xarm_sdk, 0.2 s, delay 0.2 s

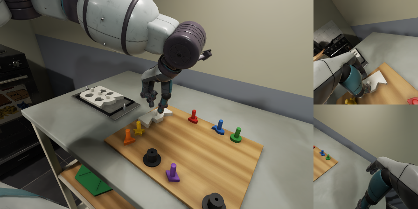R 383 -623 231, 1 0 -100, 94 -34 0, 119, tips 21 -14 152, 30 130 154, 6 130 155. L 648 -141 65, 1 0 -100, -51 -86 0, 13, tips 22 -35 153, 23 -81 155, 9 -54 93. Camera 175 -281 362, 83 24 -51, 29 -96 3
right.set_servo_cartesian([382.9, -622.8, 231.4, 179.8, -0.4, 69.9])
right.set_gripper_position(850)
right.move_thumb(21.3, -13.6, 151.9)
right.move_index(29.9, 129.6, 153.6)
right.move_middle(5.8, 130.3, 154.5)
left.set_servo_cartesian([647.7, -140.7, 65.5, -179.8, -0.2, -30.6])
left.set_gripper_position(90)
left.move_thumb(21.6, -34.7, 153.3)
left.move_index(23.1, -81.3, 155.0)
left.move_middle(8.9, -54.1, 92.6)

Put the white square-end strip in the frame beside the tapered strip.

right.set_servo_cartesian([383.2, -622.6, 231.4, 179.8, -0.4, 69.9])
right.move_thumb(21.2, -13.5, 151.9)
right.move_index(30.0, 129.5, 153.6)
right.move_middle(5.7, 130.2, 154.5)
left.set_servo_cartesian([647.6, -140.7, 49.9, -179.8, -0.2, -30.1])
left.set_gripper_position(93)
left.move_thumb(21.3, -34.2, 153.2)
left.move_index(23.0, -81.3, 155.0)
left.move_middle(8.8, -54.0, 91.8)
